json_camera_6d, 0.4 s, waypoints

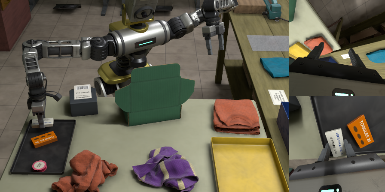R -432 108 1712, -1 82 57, 13 57 -81, 43. L 337 -218 1906, 17 94 29, 71 -32 63, 80. Base. Camera 1916, 0 -82 -57
{"right": {"position": [-0.432, 0.108, 1.712], "rotation": [0.991, -0.070, 0.111, 0.131, 0.567, -0.813], "gripper": 0.043}, "left": {"position": [0.337, -0.218, 1.906], "rotation": [-0.683, -0.103, 0.723, 0.710, -0.323, 0.625], "gripper": 0.080}, "base": [0.000, 0.000, 0.000]}

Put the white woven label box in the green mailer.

{"right": {"position": [-0.386, 0.045, 1.688], "rotation": [0.949, -0.177, 0.259, 0.314, 0.548, -0.775], "gripper": 0.040}, "left": {"position": [0.337, -0.218, 1.906], "rotation": [-0.683, -0.103, 0.723, 0.711, -0.323, 0.625], "gripper": 0.080}, "base": [0.000, 0.000, 0.000]}
